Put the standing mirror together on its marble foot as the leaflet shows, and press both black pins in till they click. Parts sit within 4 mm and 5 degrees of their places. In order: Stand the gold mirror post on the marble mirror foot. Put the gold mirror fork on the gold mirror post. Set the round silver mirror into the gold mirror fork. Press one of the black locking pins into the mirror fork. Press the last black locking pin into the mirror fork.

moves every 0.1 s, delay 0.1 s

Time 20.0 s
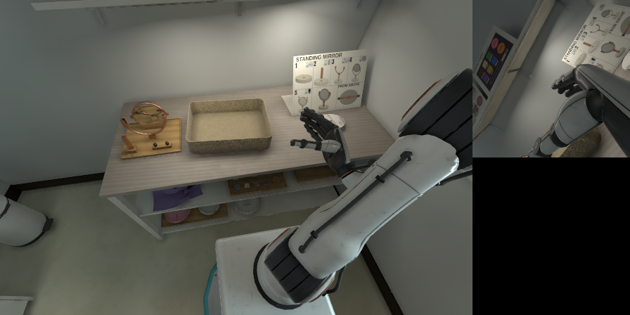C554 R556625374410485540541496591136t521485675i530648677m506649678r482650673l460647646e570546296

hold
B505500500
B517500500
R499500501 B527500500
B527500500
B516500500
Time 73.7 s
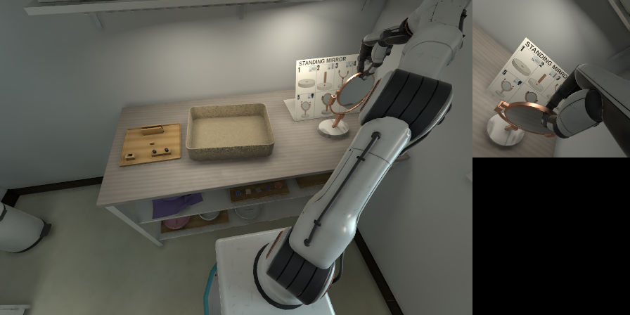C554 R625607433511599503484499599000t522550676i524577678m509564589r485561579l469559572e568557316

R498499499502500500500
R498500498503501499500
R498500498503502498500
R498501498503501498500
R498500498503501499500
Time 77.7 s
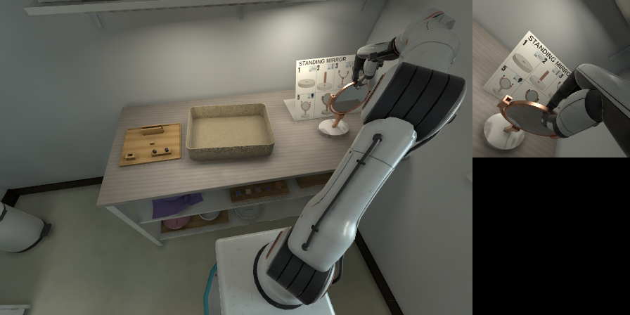C554 R625617433515598510485492599000t522550676i523577678m509564589r485561579l469559572e565552312

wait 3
Rt502517494i503482493
Rt501506498i501493498
Rt500499500i500501500
R499496499t500499500
R499488499t500499500i500502500
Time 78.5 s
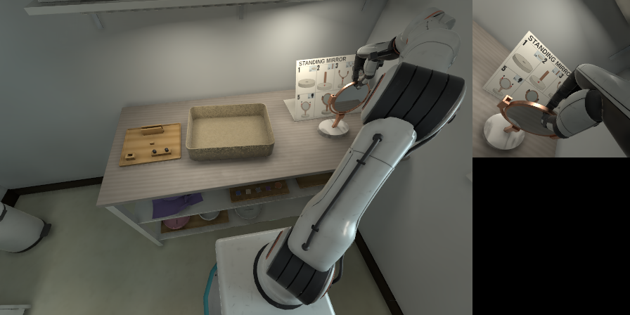C554 R624617433515598510486493599000t522549676i523578679m509564589r485561579l469559572e565552312

R499480498t500499500i499502500
R495477497t500496500i499506500m500499502r500499501l500499501
R488479497t500490500i498513499m500497505r500498506l501497504
R473486495t500486500i499517500m500496507r500498505l500498504
R460496492499501499500t500490500i499513500m500499509r500498509l501498507
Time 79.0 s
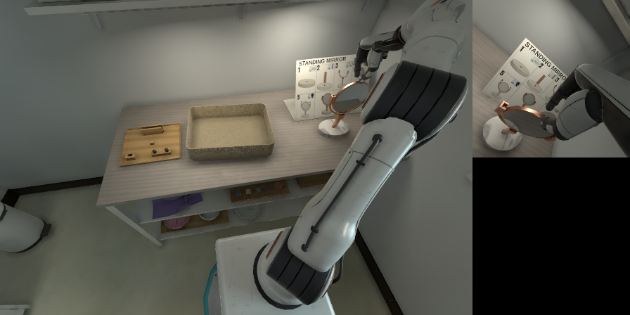C554 R623610432515598510486492599007t522545676i522583678m509563590r485560580l468559573e563551310

R452501490t500496500
R446504490500501498500t500501500m500500504r500499506l501500504
R446508490500502498500t500501500m500500503l501500502
R446510489m500500503r500500503l501500502
R447510489499501498500m499500503l501500502
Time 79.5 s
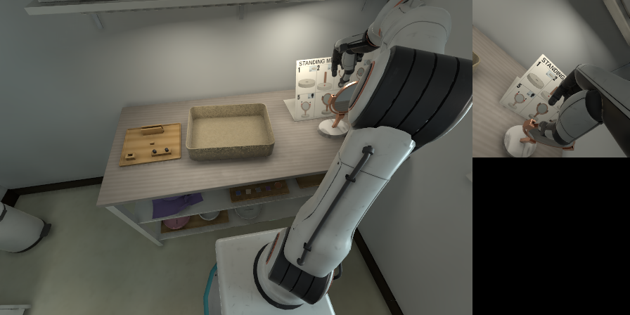C554 R597610428518598510488492599024t521535676i521599678m509561601r486557592l469556582e549540299

R448510490499502498500m499501503l500500502
R448511490500502498500
R448512490500502498500m500501502
R448512490499502498500
R448512490499502498500
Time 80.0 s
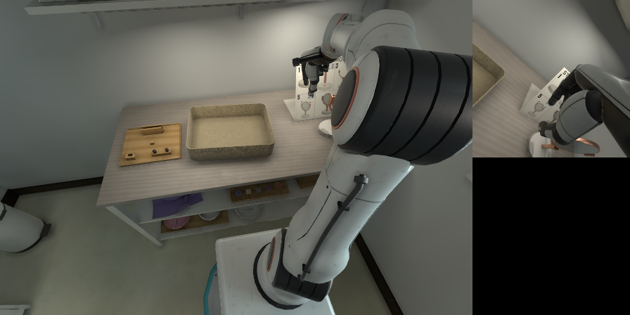C554 R569617423522597509491492599024t521535676i521599678m509561605r486557594l469556584e538535287

R447513490500502498500
R448513490500502498500
R448512490499503497500
R448512490499503497500
R448513490500502498500
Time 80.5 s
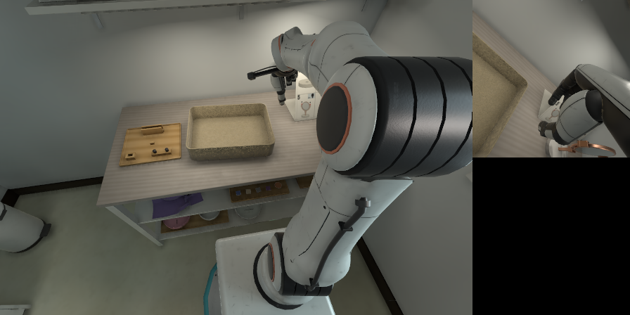C554 R540624418527596508495493600024t521535676i521599678m509561605r486557594l469556584e532534282

R453512491500502498500
R470508493
R490502497
hold
R502499500
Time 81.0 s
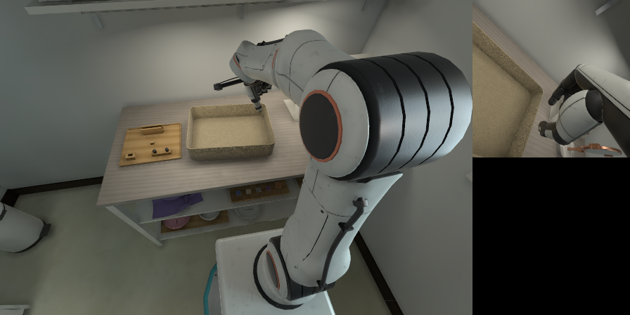C554 R521629414531595507498493600024t521535676i521599678m509561605r486557594l469556584e529534283

hold
hold
R501500500
R502500500
hold
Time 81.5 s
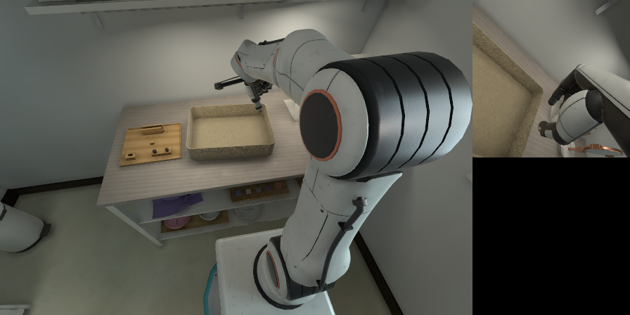C554 R521629414530595507498493600024t521535676i521599678m509561605r486557594l469556584e529534283

hold
hold
R479505495500502498500
R456511492500503497500
R446513490500503496500
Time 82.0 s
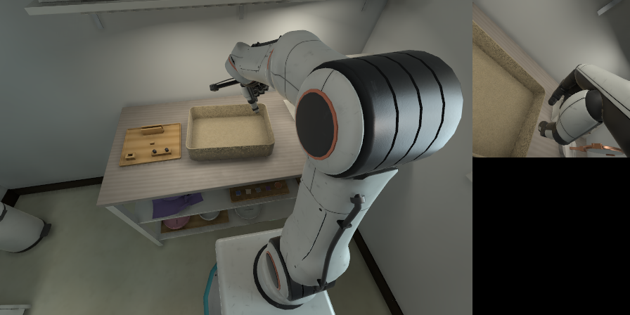C554 R515631413531595506500493600024t521535676i521599678m509561605r486557594l469556584e528534284

R448513490500502497500
R449513490499502497500
R448514490499502497500
R449514490499502497500
R449513490499502498500
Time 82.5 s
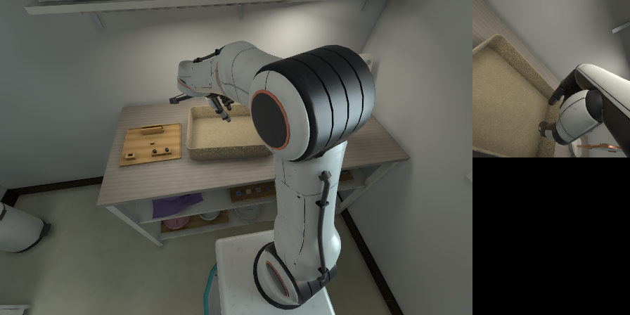C554 R487638408537593505504493600024t521535676i521599678m509561605r486557594l469556584e518538292

R449513490500502498500
R450513490500502498500
R450513490499502498500
R450513491499502498500
R451514491499502498500
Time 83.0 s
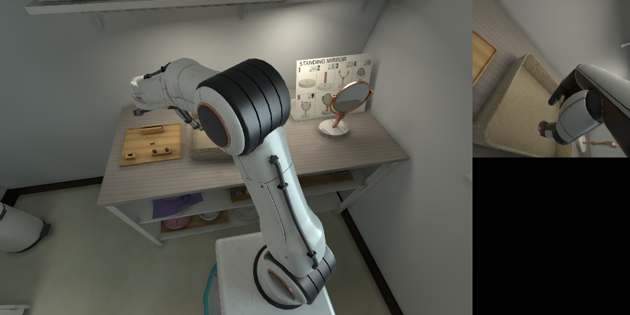C554 R459645403542591502509493599024t521535676i521599678m509561605r486557594l469556584e501546300

R451514491499502498500
R451514491500502498500
R450514490500501499500
R450515490500501499500
R451516491500501499500
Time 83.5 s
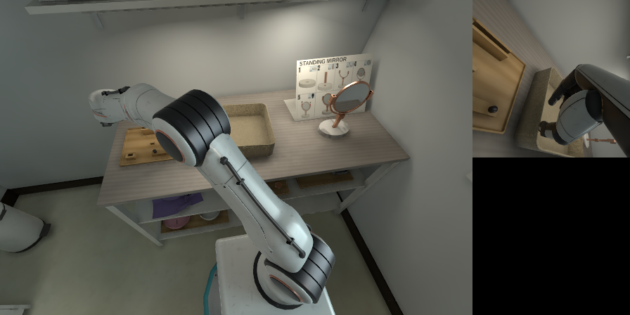C554 R431653398546589500512494599024t521535676i521599678m509561605r486557594l469556584e481561306

R453518491499501499500
R455518491
R459521492500500500500
R467523494
R481522496
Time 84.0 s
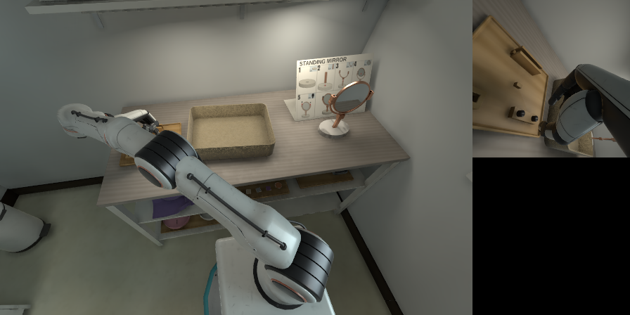C554 R406664394548588498514494599024t521535676i521599678m509561605r486557594l469556584e463587309

R494518499
R500510500
hold
hold
hold
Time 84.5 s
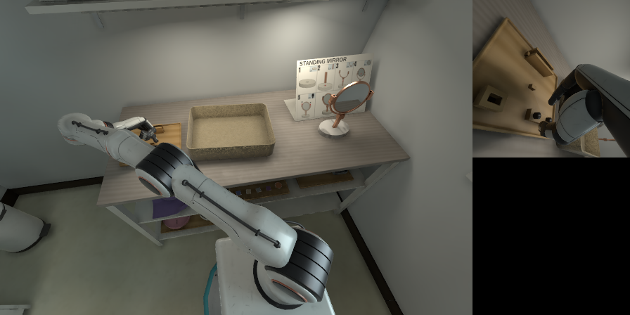C554 R402670393548588499514494599024t521535676i521599678m509561605r486557594l469556584e459597309

hold
hold
hold
R502498499
hold
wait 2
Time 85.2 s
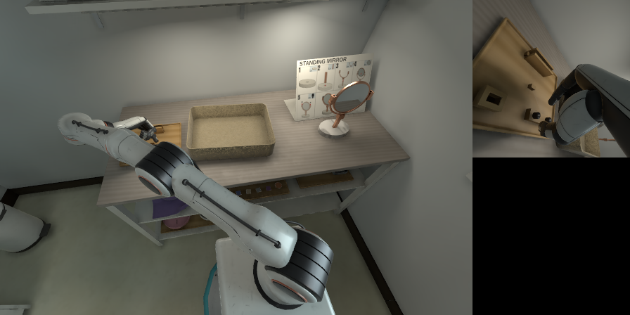C554 R402670393547588499514494599024t521535676i521599678m509561605r486557594l469556584e460596309

R501505497t500504500i500494500
R500511495500499500500
R501515496t500504500i500494499
R502513498t500503500i500494499
R502508499t500503500i500495500
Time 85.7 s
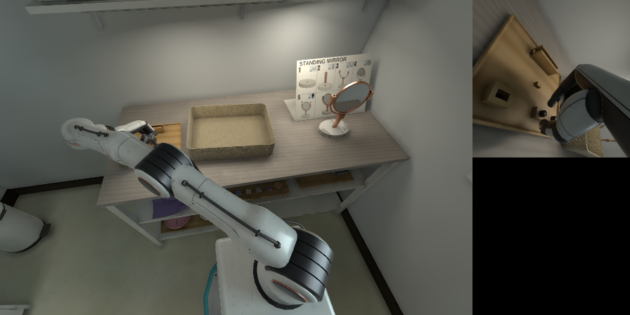C554 R402675392548588499513494599017t522539676i522593678m509561605r486557594l469556584e459597309

Rt500503500
Rt500504500i500496500
Ri500495500
Rt499504500i500495500
Rt500504500i501495500
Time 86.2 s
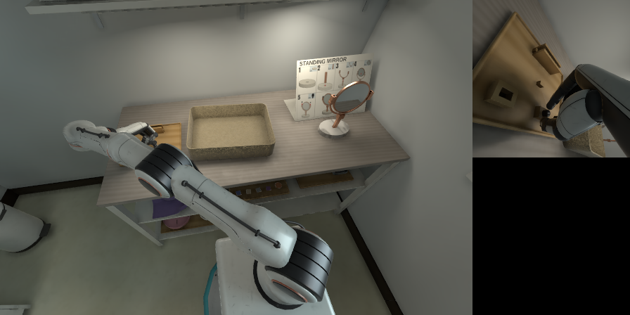C554 R402677392547588499513494599009t522544676i522586678m509562606r486557594l469556584e459597309

Rt500504500i501495500
Rt500504500i501495500
Rt500499500i500499500
Rt501506498i501494497m500500498r500500499l501500499
Rt501513496i502487495m500499495r500500496l501501496
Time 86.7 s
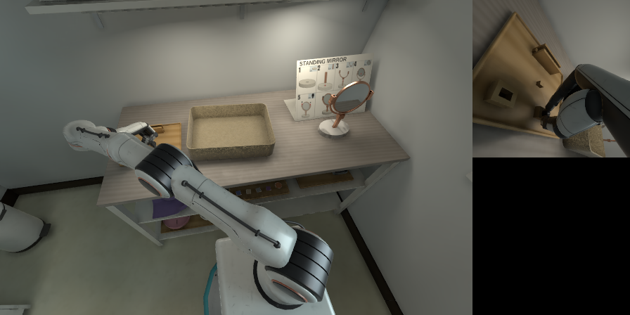C554 R402677392547588499513494599003t521547677i523581679m509562606r486557594l469556584e459597309

Rt501518494i502484494
R501497500m500500495r500500496l501501496
R502489500500499501500t502516495m500500495r500500496l501501497
R504480500r500501496l501501497
R513470502m500500496r500501496l500501497
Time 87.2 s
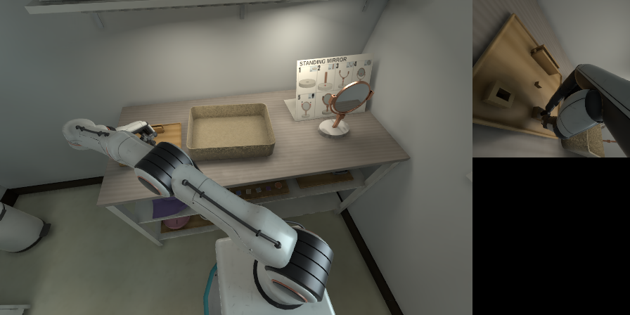C554 R402675392547588499512494599000t521549676i523580678m509562599r486557588l470557579e460596309

R524467506m500500496r500501496l500501497
R534466509
R542469511499500500500m500500496r500501496l500501497
R545472511
R547472512499501500500m500501497r500502498
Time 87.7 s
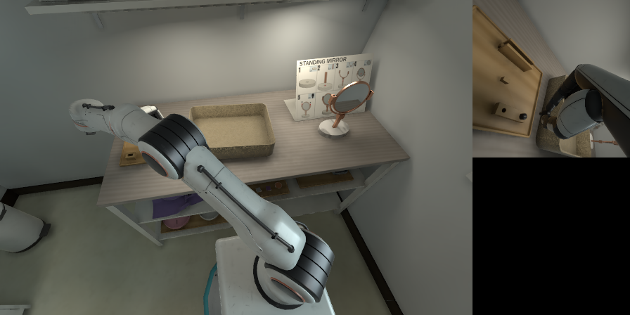C554 R419658397547588499512495599001t521549676i523580678m509562592r486558581l469559574e470575308

R546474512498501500500
R547475513m500502498r499502499l500500499
R547477513499501499500
R548477512499501499500
R548478512
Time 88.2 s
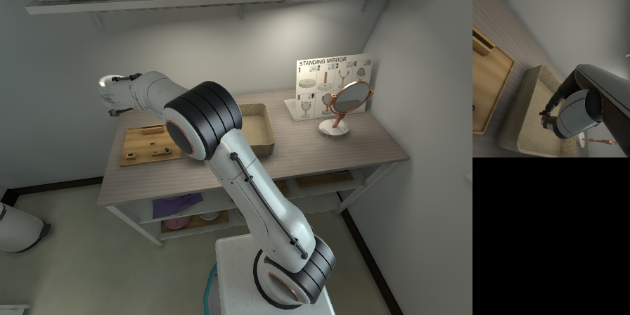C554 R444645404547588496513497599002t521549676i523580678m509564589r486561580l469560572e486558307

R548478512498500500500
R549478512
R549478512499501499500
R549479512499501499500
R550479513
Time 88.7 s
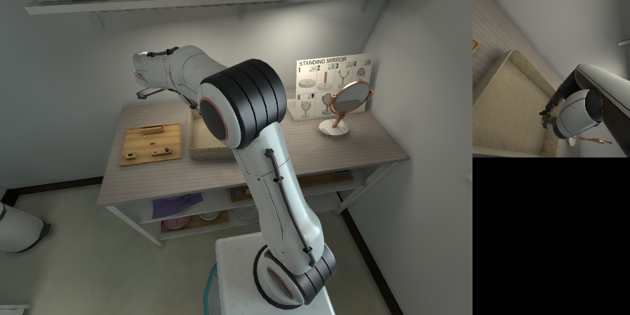C554 R471634411547588494513500599002t521549676i523580678m509564589r485561580l469560572e501548305

R549479512
R550479511499500499500
R550479511
R550480512
R551480511500500500500
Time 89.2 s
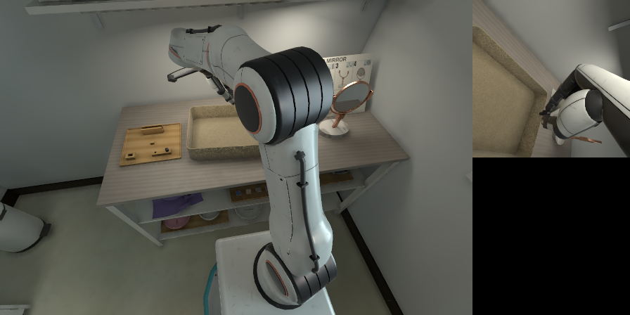C554 R497623418547588492514502599002t521549676i523580678m509564589r485561580l469560572e513542302

R551481510
R549482509
R547483509
R529489505
R509496501
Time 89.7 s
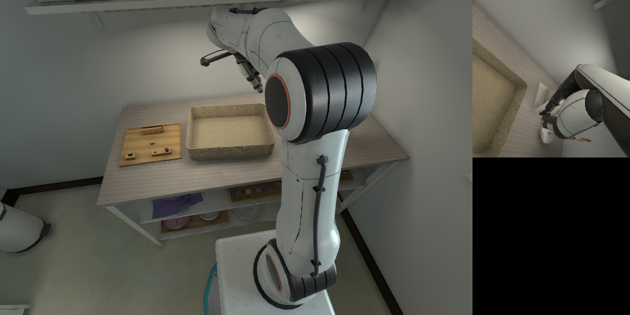C554 R523614423547588491514503599002t521549676i523580678m509564589r485561580l469560572e522539299

hold
hold
R500499498500500499500
hold
R512495501
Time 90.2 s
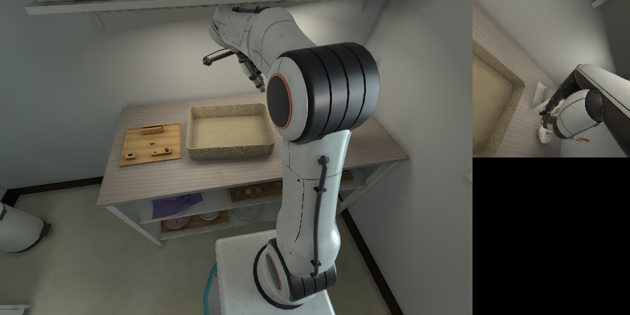C554 R524614423548587491513502599002t521549676i523580678m509564589r485561580l469560572e523539299

R534490505
R549486508
R553485509t503516495r500501499
R553486508501500500500
R552488507502500500500
